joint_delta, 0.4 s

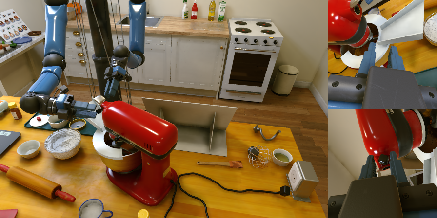R joints 14 44 52 80 -84 13, 739 -157 314, 35 92 -16, -15 -11 -98, 29. L joints -28 13 112 3 -65 -40, 600 -72 290, 74 -45 -50, -67 -53 -52, 27. Torso joints 838. Base. Camera 1471 -150 837, -75 29 -60, 35 94 1

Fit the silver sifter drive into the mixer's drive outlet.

R541507446566436404500 L476524486471285867500 B500500500
